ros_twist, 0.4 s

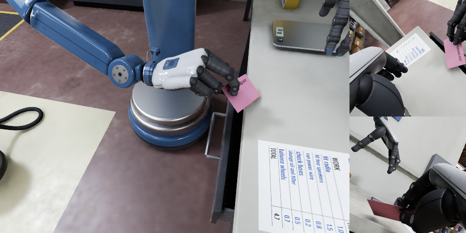R 581 364 212, -1 84 -54, 8 53 84, 0, tips 21 59 176, 34 77 178, 8 78 177, -14 60 80, -31 59 72. L 432 576 323, 0 0 -100, -100 0 0, 136, tips 21 15 175, 30 -148 177, 6 -149 178, -18 -150 173, -40 -147 146. Camera 1013 346 639, -58 -18 -79, -25 97 -4

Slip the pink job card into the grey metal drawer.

right_twist: {linear: {x: -0.010, y: -0.056, z: -0.027}, angular: {x: -0.22, y: 0.32, z: 0.55}}
right_gripper: {position: 0.000}
right_thumb: {thumb_x: 0.000, thumb_y: 0.000, thumb_z: 0.000}
right_index: {index_x: 0.000, index_y: 0.000, index_z: 0.000}
right_middle: {middle_x: 0.000, middle_y: 0.000, middle_z: 0.000}
right_ring: {ring_x: 0.000, ring_y: 0.000, ring_z: 0.000}
right_little: {little_x: 0.000, little_y: 0.000, little_z: 0.000}
left_twist: {linear: {x: 0.000, y: 0.000, z: 0.000}, angular: {x: 0.00, y: 0.00, z: 0.00}}
left_gripper: {position: 0.136}
left_thumb: {thumb_x: 0.000, thumb_y: 0.000, thumb_z: 0.000}
left_index: {index_x: 0.000, index_y: 0.000, index_z: 0.000}
left_middle: {middle_x: 0.000, middle_y: 0.000, middle_z: 0.000}
left_ring: {ring_x: 0.000, ring_y: 0.000, ring_z: 0.000}
left_little: {little_x: 0.000, little_y: 0.000, little_z: 0.000}
